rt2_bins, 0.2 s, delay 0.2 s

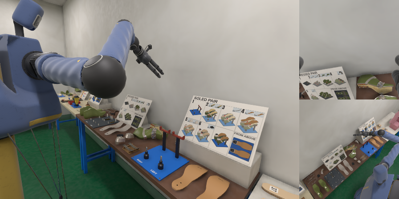R 561 -598 558, 88 -1 -48, -26 -85 -46, 152, tips 0 -92 177, 15 90 178, -15 90 178. Base. Camera -368 -1099 537, 86 47 -19, 49 -87 3

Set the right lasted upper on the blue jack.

0 145 145 93 153 146 115 0 128 128 128 128 128 128 128 128 128 128 128 128
